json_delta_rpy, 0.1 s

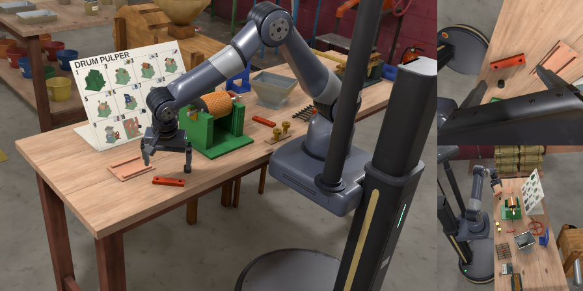R 283 473 74, 18 -20 -96, 73 68 -1, 110. Base. Camera -574 1117 775, 61 -60 -51, -68 -74 6

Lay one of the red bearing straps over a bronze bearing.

{"arm": {"position": {"x": 0.5, "y": -0.5, "z": -0.4}}}
